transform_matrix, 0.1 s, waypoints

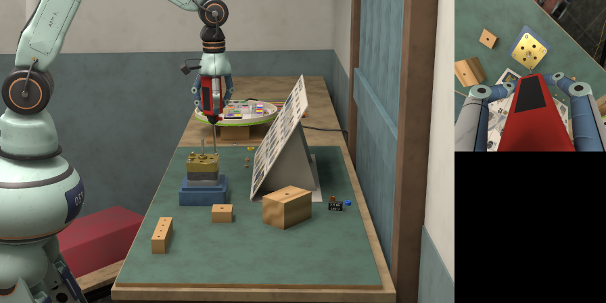R 458 90 258, 0 1 -100, -11 99 1, 38, tips 0 -27 145, 34 11 146, -11 16 144. Base. Camera 614 -1718 693, -7 95 -29, 100 6 -2
matrix: -0.994 -0.109 0.001 0.458 -0.109 0.994 0.007 0.090 -0.002 0.007 -1.000 0.258; gripper: 0.038; thumb: 0.000 -0.027 0.145; index: 0.034 0.011 0.146; middle: -0.011 0.016 0.144
base: 0.000 0.000 0.000

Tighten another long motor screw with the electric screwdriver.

matrix: -0.992 -0.123 -0.005 0.458 -0.123 0.992 0.004 0.090 0.004 0.004 -1.000 0.261; gripper: 0.024; thumb: 0.000 0.012 0.120; index: -0.022 -0.012 0.101; middle: 0.023 -0.014 0.103
